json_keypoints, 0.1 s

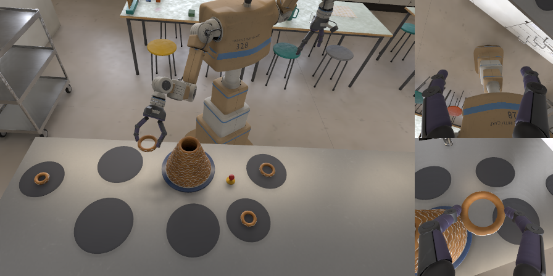R 350 -753 194, 46 -58 -67, -78 -62 0, 75, tips 0 -48 146, 0 44 147. L 398 70 413, 1 0 -100, 0 -100 0, 126, tips 0 75 146, 0 -74 147. Base. Camera 971 -956 994, -49 41 -77, 56 82 8
{"right": {"points": [294.6, -683.2, 274.6, 387.3, -723.1, 194.2, 313.4, -782.3, 194.1], "thumb": [0.0, -47.7, 146.2], "index": [0.0, 43.6, 146.6]}, "left": {"points": [397.0, 70.5, 532.5, 398.3, -2.9, 412.7, 398.2, 143.2, 412.3], "thumb": [0.0, 74.5, 146.0], "index": [0.0, -74.1, 146.5]}, "base": [0.0, 0.0, 0.000]}

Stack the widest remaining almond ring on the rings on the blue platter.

{"right": {"points": [319.2, -648.4, 293.3, 408.9, -686.7, 212.8, 350.2, -740.6, 212.5], "thumb": [0.0, -32.2, 145.1], "index": [0.0, 23.3, 144.5]}, "left": {"points": [397.0, 70.6, 532.5, 398.2, -2.9, 412.8, 398.2, 143.2, 412.3]}, "base": [0.1, 0.2, 0.000]}
